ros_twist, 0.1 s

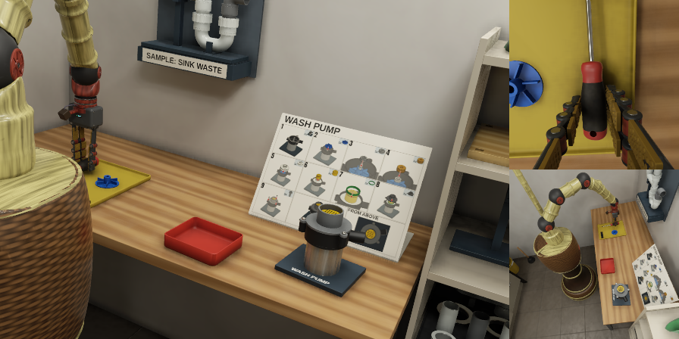R 640 270 36, 0 0 -100, 9 100 0, 32. Base. Camera -635 -738 666, 88 32 -36, 38 -92 11

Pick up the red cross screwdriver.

twist: {linear: {x: -0.003, y: -0.007, z: 0.159}, angular: {x: 0.00, y: 0.00, z: 0.00}}
gripper: {position: 0.021}
cmd_vel: {linear: {x: 0.000, y: 0.000}, angular: {z: 0.00}}
